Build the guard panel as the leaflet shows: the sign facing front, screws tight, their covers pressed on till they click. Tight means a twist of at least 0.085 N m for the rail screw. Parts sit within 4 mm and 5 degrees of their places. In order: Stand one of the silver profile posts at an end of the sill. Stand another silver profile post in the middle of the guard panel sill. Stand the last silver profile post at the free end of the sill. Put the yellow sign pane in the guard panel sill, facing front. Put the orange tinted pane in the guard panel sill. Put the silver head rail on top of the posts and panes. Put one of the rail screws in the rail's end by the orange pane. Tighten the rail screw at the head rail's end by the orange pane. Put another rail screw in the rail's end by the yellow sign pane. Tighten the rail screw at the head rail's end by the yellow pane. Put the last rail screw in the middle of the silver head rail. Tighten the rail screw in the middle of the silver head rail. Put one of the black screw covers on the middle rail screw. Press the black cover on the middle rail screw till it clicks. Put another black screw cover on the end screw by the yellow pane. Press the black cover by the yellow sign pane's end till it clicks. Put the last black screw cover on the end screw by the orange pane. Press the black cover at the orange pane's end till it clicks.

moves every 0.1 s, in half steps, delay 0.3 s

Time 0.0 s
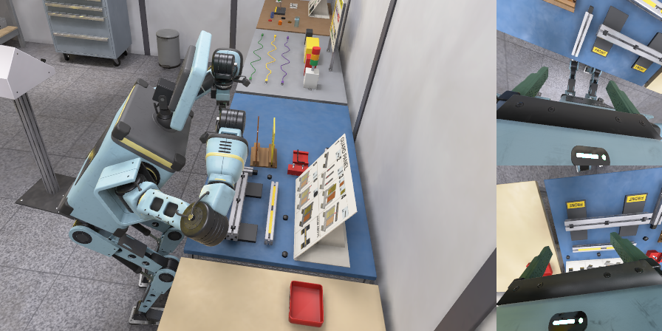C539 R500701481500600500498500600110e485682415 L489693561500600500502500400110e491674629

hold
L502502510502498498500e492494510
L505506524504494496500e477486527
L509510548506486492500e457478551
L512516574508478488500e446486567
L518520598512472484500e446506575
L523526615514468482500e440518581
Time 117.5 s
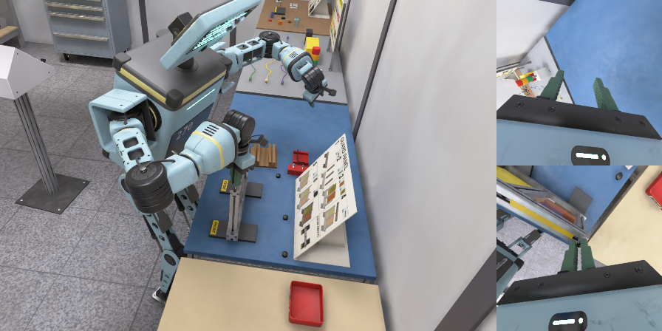C539 R504698473500600500562500422009e454652415 L594707632530577557439561449056e535657665

R500512500
R500510500
R500500500
hold
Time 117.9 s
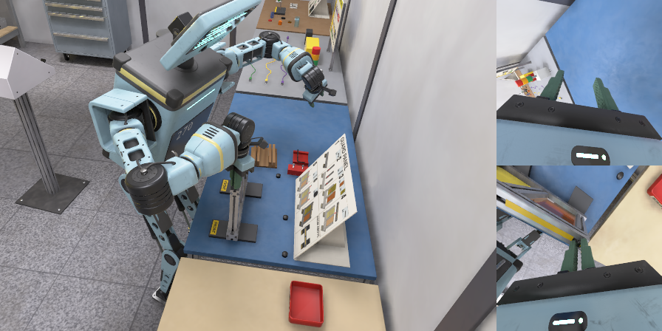C539 R504701472500600500562500422009e454653415 L594707632530577557439561449056e535657665

hold
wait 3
R500500500500548500500
R500500500500596500500
R501500502499614498500
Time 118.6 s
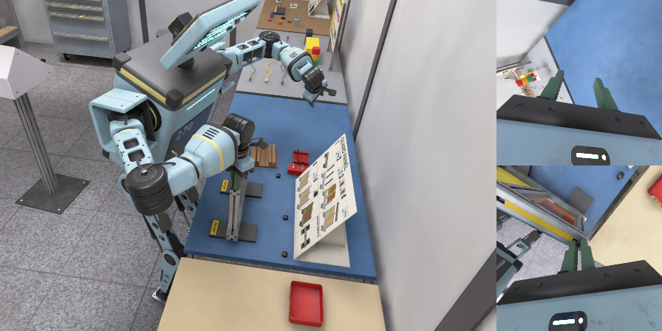C539 R504701473500600500562500422009e454654415 L594707632530577557439561449056e535657665

R501500502499616498500e497488499
R500500500499616498500
R500500500499616498500
R500500500499614498500e498488501
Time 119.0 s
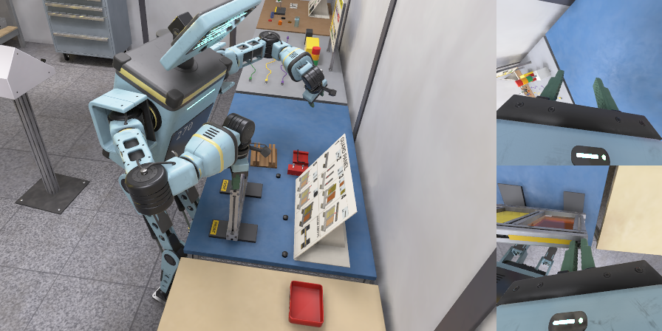C539 R504701473500600500511500401009e454653415 L594707632530577557439561449056e535657665

R501500502499614498500
R503500501500616500500
R502500499500616500500
R502500499499616498500e498486501
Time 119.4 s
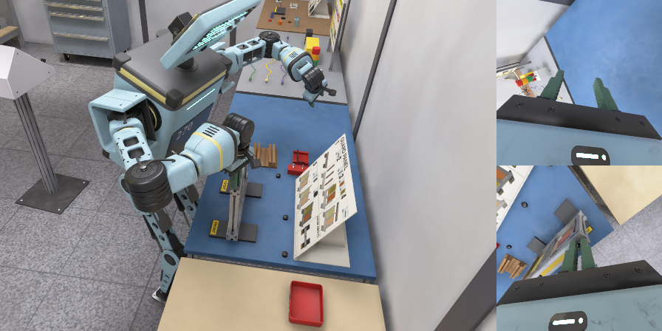C539 R504701473500600499432500427009e453651415 L594707632530577557439561449056e535657665

R500500500499608498500
R500500500499568498500
hold
hold
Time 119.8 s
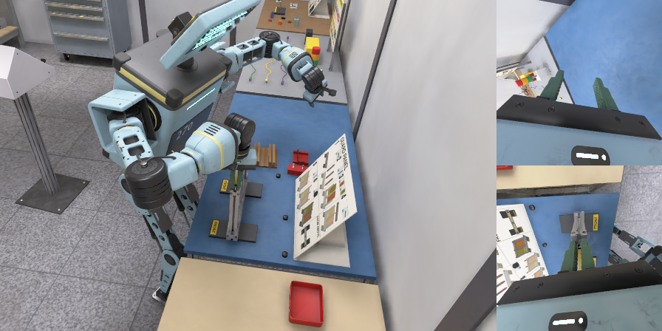C539 R504701473500600499400500505009e453648416 L594707632530577557439561449056e535657665

R500500500502500499500
hold
hold
R502500499500498500515
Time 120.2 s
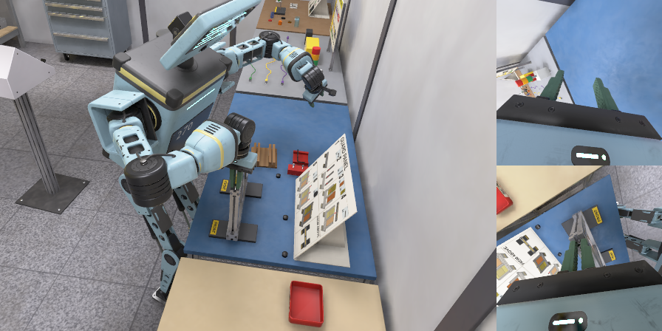C539 R504701473500600499406500535009e453648416 L594707632530577557439561449056e535657665

R502500499500490500510
R500500500500452500500
R500500500500410500500
R499498498501390502500e499504498
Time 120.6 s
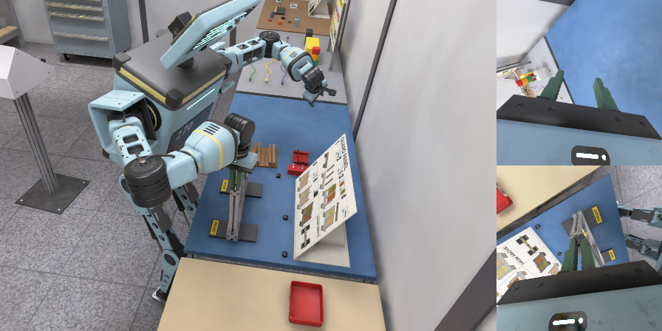C539 R504701473500600500406500534011e453648416 L594707632530577557439561449056e535657665

R499498498501388502500
R500500500500386500500
R500500500500382500500
R500500500500380500500e500504500
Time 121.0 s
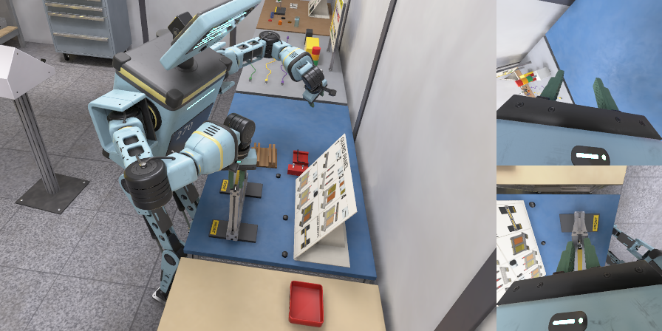C539 R504701473500600500402500479019e453649416 L594707632530577557439561449056e535657665

R500500500500380500500
R500500500500382500500
R500502500501380502500
R500500500500382500500
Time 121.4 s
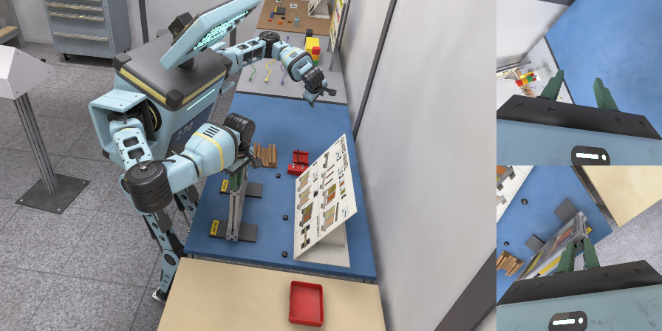C539 R504701473500600500454500411019e453651415 L594707632530577557439561449056e535657665

R500500500500380500500e499504498
R500500500500380500500
R500500500500382500500
R501500502500382500500
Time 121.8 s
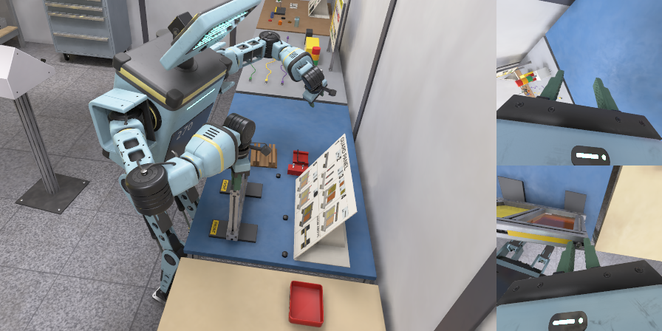C539 R504701473500600500539500408019e454654415 L594707632530577557439561449056e535657665

R500500500499380503500e503504501
R500500500499380503500
R500500500500382500500
R500502500500382500500
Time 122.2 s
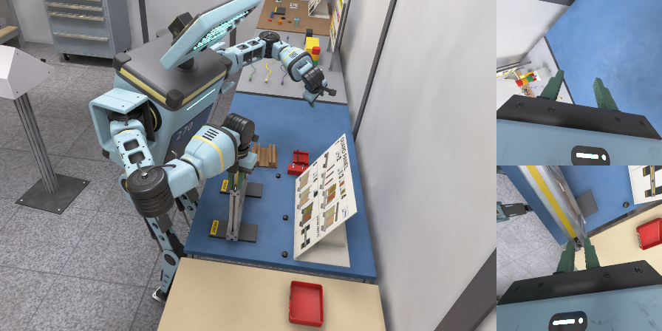C539 R504701473501600500596500473019e454656415 L594707632530577557439561449056e535657665

R500500500500380500500e503506501
R500500500501380502500
R500500500501382502500
R500500500500382500500e500502500
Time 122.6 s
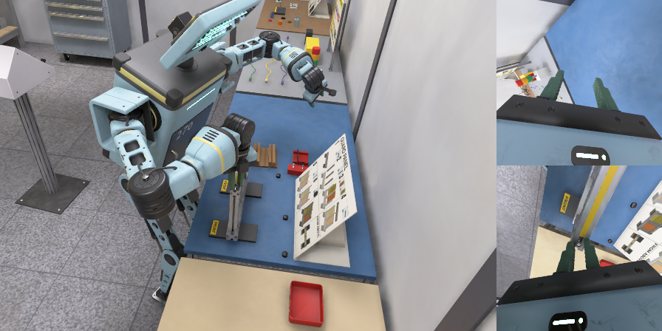C539 R504701473500600500582500558019e454658415 L594707632530577557439561449056e535657665

R500500500500380500500
R500500500500380500500
R501500502500384500500
R500500500498422501500
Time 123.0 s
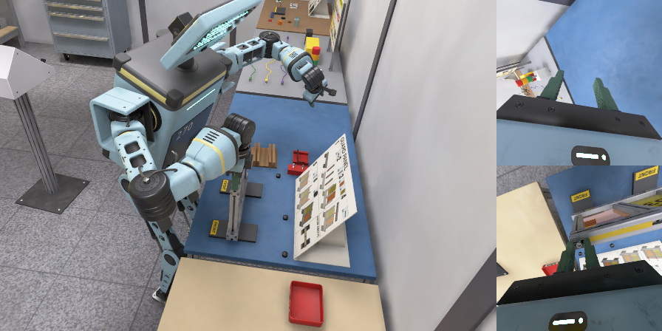C539 R504701473500600500506500600019e455659415 L594707632530577557439561449056e535657665

R500500500498468501500
hold
hold
R500500500500502500482
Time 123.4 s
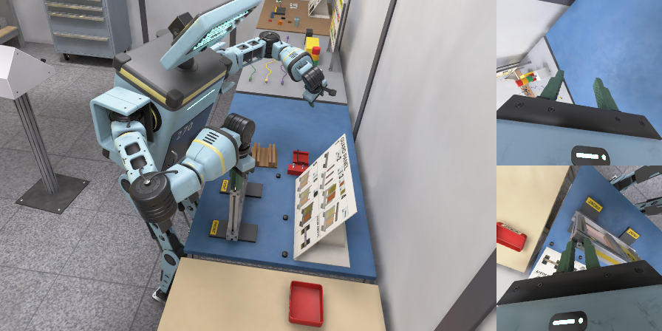C539 R504701473500600500435500576019e455661416 L594707632530577557439561449056e535657665

R500500500500512500500e497492499
R500500500500552500500e492468497
R500500500500594500500
R500500500502614499500e495482498
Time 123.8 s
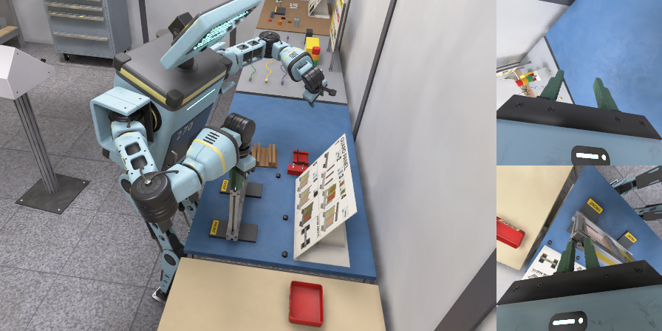C539 R504701473500600500433500574011e456661416 L594707632530577557439561449056e535657665

R500500500501618497500
R500500500499620498500
R500500500499620498500e498490501
R500500500500618500500
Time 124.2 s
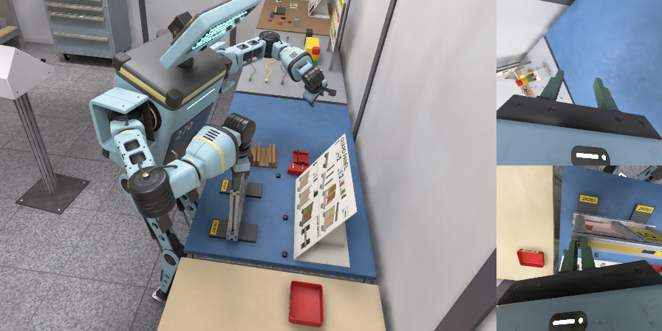C539 R504701473500600500485500599009e454656415 L594707632530577557439561449056e535657665

R500500500499618498500
R500500500499620498500e497490499
R500500500501620497500
R502500499501618497500
